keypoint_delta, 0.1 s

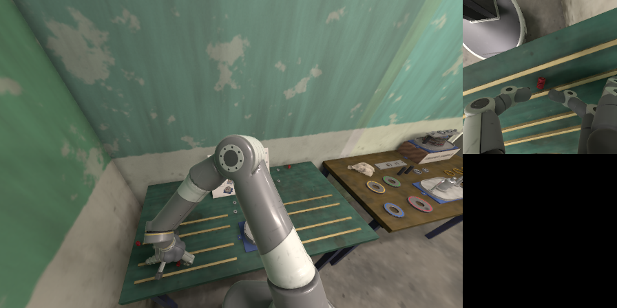R -240 815 256, 1 100 0, -98 1 18, 29, tips 0 -27 158, 30 123 158, 0 25 160, -30 125 157. Base. Camera 864, 0 63 78, 100 0 0

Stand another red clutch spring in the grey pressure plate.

R497501498504499502494499497t500500500i500502499m500500500r500499501 B500500500
